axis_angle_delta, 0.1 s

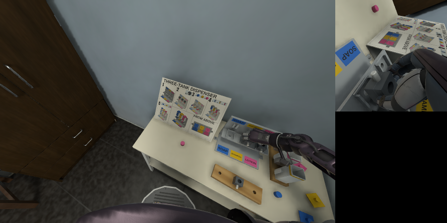R 441 -385 147, 40 -13 -91, 33 94 1, 30, tips 13 16 104, 20 59 105, 5 59 106, -8 35 47, -18 35 43. Base. Head 7 52. Camera 125 5 730, 61 7 -79, 12 -99 0

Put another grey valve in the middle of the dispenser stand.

position: 0.6 -0.1 -0.3; rotation: -1.00 0.07 -0.03 1.0; gripper: 1.6; thumb: 0.2 2.7 -0.9; index: -0.1 -1.3 -0.4; middle: 0.0 -1.4 -0.5; ring: 0.0 -0.1 0.0; little: 0.0 0.0 0.0
